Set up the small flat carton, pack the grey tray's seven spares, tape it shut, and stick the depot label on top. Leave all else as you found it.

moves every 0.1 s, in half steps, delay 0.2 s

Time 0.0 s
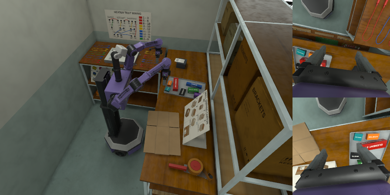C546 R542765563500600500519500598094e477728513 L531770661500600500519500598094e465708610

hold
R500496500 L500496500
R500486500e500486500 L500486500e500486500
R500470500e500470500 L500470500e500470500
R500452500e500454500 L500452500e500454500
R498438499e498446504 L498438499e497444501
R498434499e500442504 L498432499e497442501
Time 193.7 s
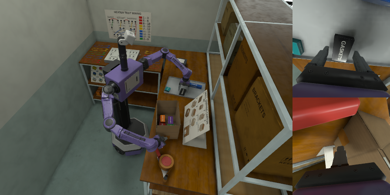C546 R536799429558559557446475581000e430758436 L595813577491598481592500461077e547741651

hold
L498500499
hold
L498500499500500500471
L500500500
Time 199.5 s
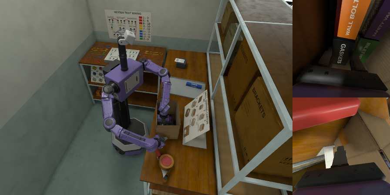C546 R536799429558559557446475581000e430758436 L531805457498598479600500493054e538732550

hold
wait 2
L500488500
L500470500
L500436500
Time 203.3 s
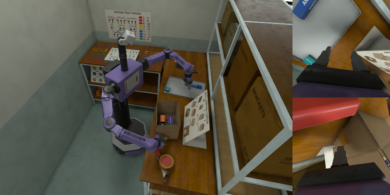C546 R536799429558559557446475581000e430758436 L601781560511599492518490402064e555734638

L588546623510550507500
L588544623509552508500
L586542623509552508500
L575534609508546508500
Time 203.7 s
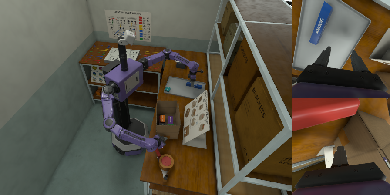C546 R536799429558559557446475581000e430758436 L615788579506600496492497400064e554738642

L558524586507538505500
L538514558503526503500
L521506531
hold
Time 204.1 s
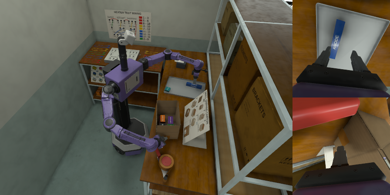C546 R536799429558559557446475581000e430758436 L627794597500600499467499406064e555740640

hold
hold
hold
L500522500501500498490
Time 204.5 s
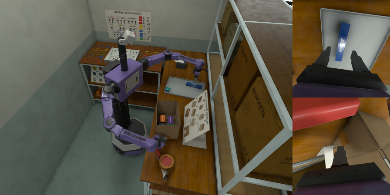C546 R536799429558559557446475581000e430758436 L630795601500600500461500408064e555740639

L502546501
L501568503
L503574503500502500500
L503568503
L501562503
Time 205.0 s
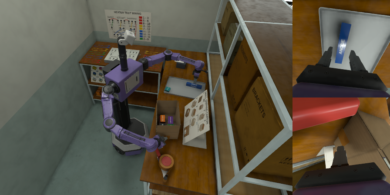C546 R536799429558559557446475581000e430758436 L630800601500600500461500408054e555741639

L500552500e502520494
L498544499
L500530500
hold
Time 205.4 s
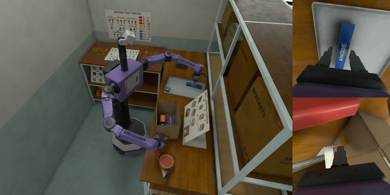C546 R536799429558559557446475581000e430758436 L630810601500600500460500408054e556743638

hold
hold
hold
L500500500500500500471
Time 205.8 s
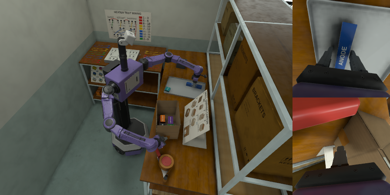C546 R536799429558559557446475581000e430759436 L631814601500600500460500408054e556745638

hold
hold
hold
L498498499
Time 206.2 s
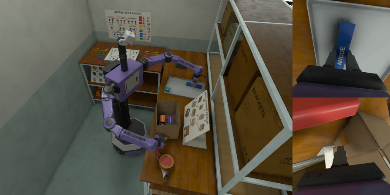C546 R536799429558559557446475581000e430759436 L631814601500600500460500408031e556745638

L498490499500500500493
L498474499500500500504
L500446500
L498420499500502500500
L491402485500512500500
L479398467502524501500
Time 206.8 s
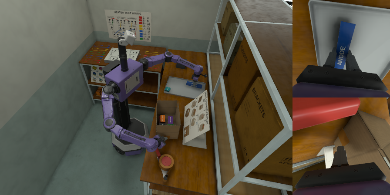C546 R536799429558559557446475581000e430759436 L630811601500600500460500408031e556744638

L463402440502532501500
L447410416502536501500
L436418396500536500500e504480491
L428428386499534502500e507486483
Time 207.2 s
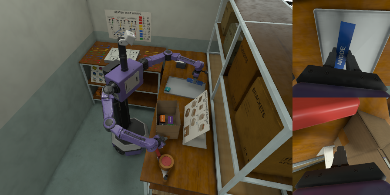C546 R536799429558559557446475581000e430759436 L628797598500600500452500412031e555740639

L425434380499532502500
L423440377499530502500
L423444375500530500500
L422446374500528500500
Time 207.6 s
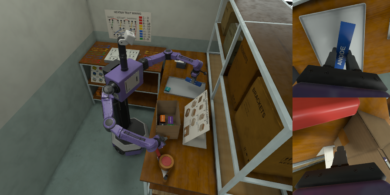C546 R536799429558559557446475581000e430758436 L618785581500600500437500422031e556737637

L422450374500528500500
L422450374499526502500e521476433
L422452374499526502500
L422454374499526502500
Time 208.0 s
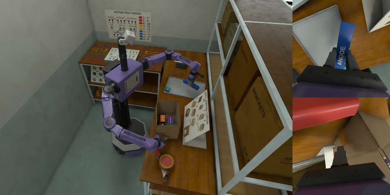C546 R536799429558559557446475581000e430758436 L607776562501600500426501433031e559733630

L422456374500526500500
L422456374500524500500
L422456374500524500500
L422458373500526500500e497474396
